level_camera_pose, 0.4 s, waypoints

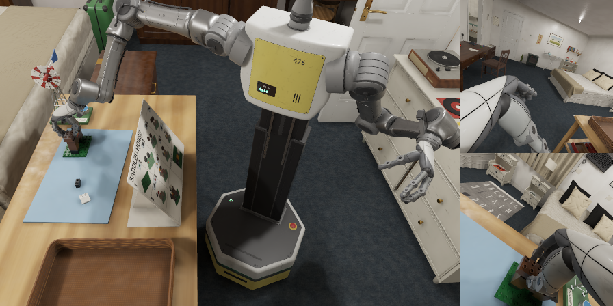R -597 948 980, -1 100 0, -100 -1 -5, 25, tips 15 28 134, 26 69 135, 7 70 135, -11 47 60. L 523 707 601, -78 59 -20, -20 6 98, 104, tips 9 10 133, 25 -112 135, 6 -113 135, -11 -113 131. Camera 1066, 5 72 69, 100 -7 0
R351737495499600500400499495025t500500500i500500500m500500500r500500500 L631677400422559480480506598104t500500500i500500500m500500500r500500500

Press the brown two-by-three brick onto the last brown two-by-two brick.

R351739495499600500400499495011t504534487i497481493m499484493r500499500
